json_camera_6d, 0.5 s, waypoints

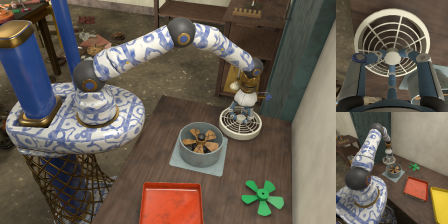R 319 22 1209, 0 75 66, -57 54 -62, 31, tips 0 -23 146, 21 12 146, -20 12 146. Base. Camera 879, 0 -75 -66
{"arm": {"position": [0.319, 0.022, 1.209], "rotation": [0.823, 0.377, -0.426, -0.568, 0.544, -0.617], "gripper": 0.031, "thumb": [0.000, -0.023, 0.146], "index": [0.021, 0.012, 0.146], "middle": [-0.020, 0.012, 0.146]}, "base": [0.000, 0.000, 0.000]}

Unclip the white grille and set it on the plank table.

{"arm": {"position": [0.318, 0.034, 1.220], "rotation": [0.819, 0.377, -0.433, -0.574, 0.545, -0.611], "gripper": 0.016, "thumb": [0.000, -0.008, 0.139], "index": [0.000, 0.002, 0.135], "middle": [0.001, 0.001, 0.135]}, "base": [0.000, 0.000, 0.000]}
